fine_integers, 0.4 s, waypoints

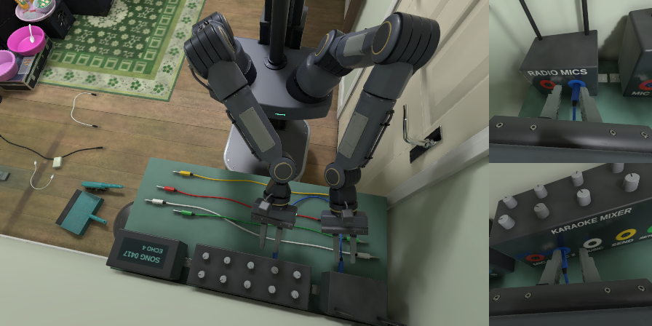R 654 110 88, 78 5 -63, -7 -98 -17, 27. L 638 310 87, 81 26 -53, 12 -95 -28, 27. Base. Camera 752 93 859, -38 -12 -92, -23 97 -4
65418,11040,8777,-27224,2007,-12918,2660,63847,30982,8733,-25067,343,-13230,2694,0,0,0

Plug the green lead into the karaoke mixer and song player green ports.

64369,3370,10043,-28815,8250,-11819,2660,62100,31718,10058,-24158,-5852,-13830,2694,16,0,-1
